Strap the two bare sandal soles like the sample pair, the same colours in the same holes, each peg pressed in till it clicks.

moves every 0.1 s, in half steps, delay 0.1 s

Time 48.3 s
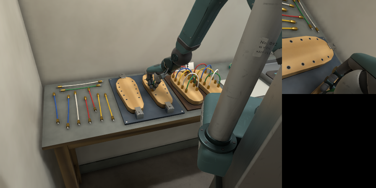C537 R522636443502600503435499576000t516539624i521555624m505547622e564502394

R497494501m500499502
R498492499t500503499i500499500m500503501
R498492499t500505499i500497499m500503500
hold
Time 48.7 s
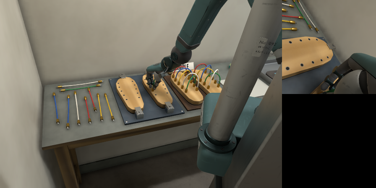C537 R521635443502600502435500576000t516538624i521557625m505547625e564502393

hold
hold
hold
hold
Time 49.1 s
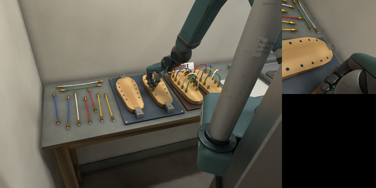C537 R521634443502600502435500576000t516540624i521555624m505550625e565501393

hold
hold
hold
hold
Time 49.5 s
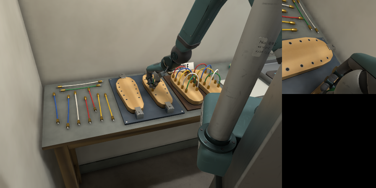C537 R521634443502600502435500576000t516540624i521555624m505550625e565501393

hold
hold
hold
hold
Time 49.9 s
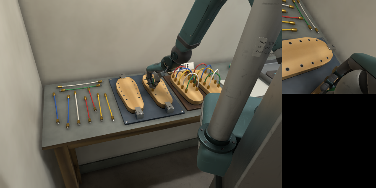C537 R521634443502600502435500576000t516540624i521555624m505550625e565501393

hold
R499498502t500502499
R495496502t500498500i500503501m500504501
R489488496500498500500t499492500i500508501m499511501
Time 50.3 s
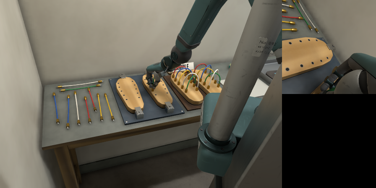C537 R521634443502600502435500576000t516540624i521555624m505550625e564501393

R482476487500494500500t499490501i500510501m500515501
R477456481500492500500t500491500m500513500
R479440483502494501500i500504500m500507500
R491438495507496505500
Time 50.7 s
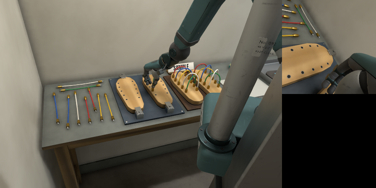C537 R518629441502600502433500574018t515531625i521564625m504563625e565499390

R506448507514496508500t500499500
R518472520524498511500
R523494528531500514500
R528508532533500515500
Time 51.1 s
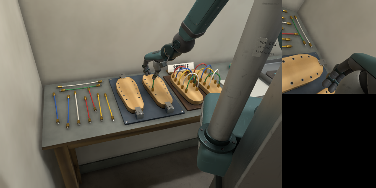C537 R518619442497599512431489571022t515528624i521565625m504566625e570493384

R528508532534502513500
R531508531534502513500
R530510533536502512500
R528510532536502512500
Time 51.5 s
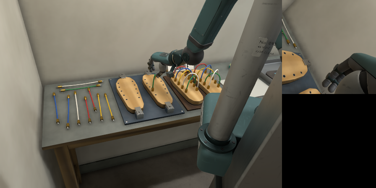C537 R523620450488593535434466566023t515528624i521565625m504566625e569497390

R528510532534504511500
R528510532535504509500
R528512534536504507500
R526518533536506507500
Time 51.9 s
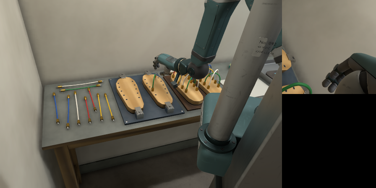C537 R529621457482580557438446557023t515528624i521565625m504566625e566506401

R525522529533506508500
R517516517522504504500
R508506507
hold
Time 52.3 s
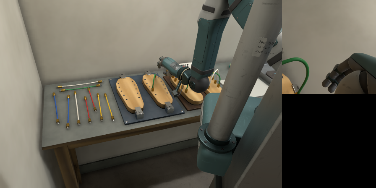C537 R533624463481565574442432545023t515528624i521565625m504566625e564520411

hold
hold
hold
R484518502494498498500
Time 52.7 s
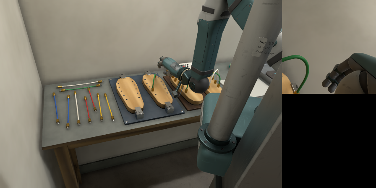C537 R533624463482565574442432545023t515528624i521565625m504566625e564520411

R470534506491494495500
R466540506491494495500
R471536504493496497500
R478528502496496499500
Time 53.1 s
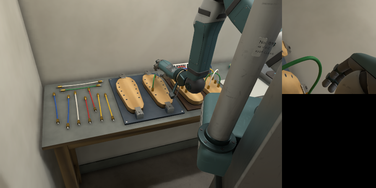C537 R529630464482568571439435546023t515528624i521565625m504566625e561523412

R482524502
R489512500500498500500
R496504499
hold
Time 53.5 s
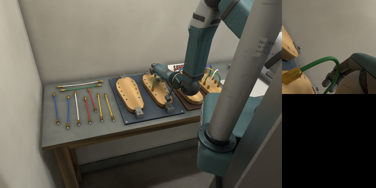C537 R525635465481570569438437546023t515528624i521565625m504566625e559527413

hold
Rt500504500i500497500m500497500
Rt499503501i501497500m500496500
Rt499503501
Rt500504500i500497500m500496499
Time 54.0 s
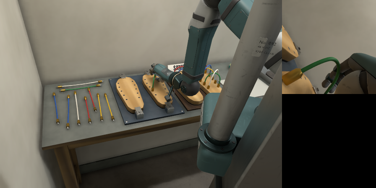C537 R525635465480570569438437546018t515530625i521563625m504564626e559527413

Rt501506499m500495499
Rt501507499i500497500
Rt501506500i500497500m500496499
Rt501506499i500496499m500495498
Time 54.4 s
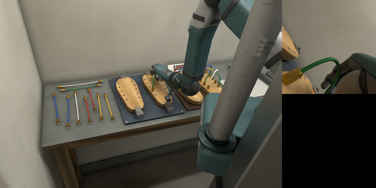C537 R525635465480570569438437546007t516537624i522560625m504558625e559527413

Rt501504499i499496499
Ri499495499m500496499
Rm500496499
Ri500495499
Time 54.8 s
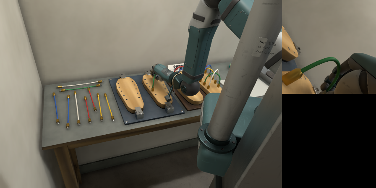C537 R525635465480570569438437546000t516540624i521556625m504553623e559527413

Rt500501500i500494498
R500492500
R500478500
R504462491497500497500
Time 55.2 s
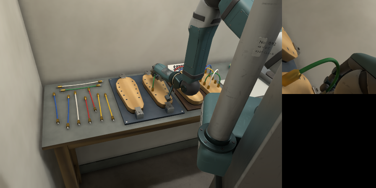C537 R525634465480570569438437546000t516539624i521553624m504550622e559526413

R509454476490498492500
R516454457484498485500
R522460442477496481500
R527472431473496481500
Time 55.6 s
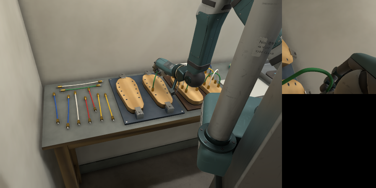C537 R527625458485576563433445550000t516539624i521553624m504550622e562514406

R527488425470496482500
R525500430470500489500
R521506440469504497500
R518510458473510504500
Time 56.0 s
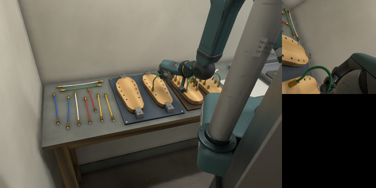C537 R533624443492588546428463558000t515539624i521553624m504550622e568500394

R514512475476516512500
R512512492479520520500
R509512499482522523500
R508514501485520522500
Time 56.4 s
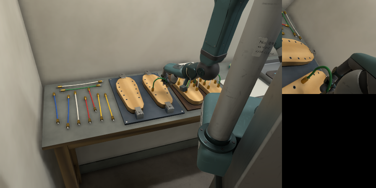C537 R536626438487594532439467572000t515539624i521553624m504550622e570498392

R506522500487518518500
R504520501491514514500
hold
R502502501499502502500
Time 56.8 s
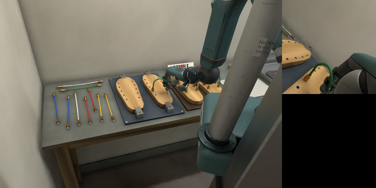C537 R536630438479594526452467581000t515539624i521553624m504550622e568502396

hold
hold
hold
R502502501
R502506501
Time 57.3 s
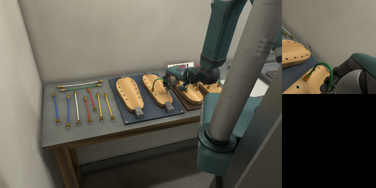C537 R536630438479594526452467581000t515539624i521553624m504550622e568502397

R502510501
R503510499
R501510498
R500510500500500500500
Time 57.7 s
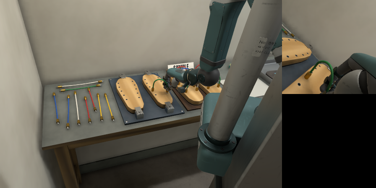C537 R537632438479594526452467581000t515539624i521553624m504550622e567504398

R503508503497500497500
R506506507492500493500
R505504508489500489500m501500500
R505504510486500486500t501503499
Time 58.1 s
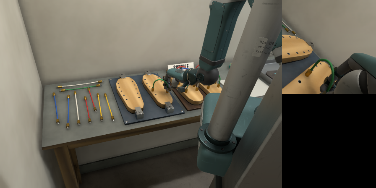C537 R537633438482596523452471582000t516539624i521552624m504550621e568504399

R502504511481498482500t501505499
R501504509478494479500t500507498
R500502506477492476500t500508498
R498502506479490477500t500508497m499499500
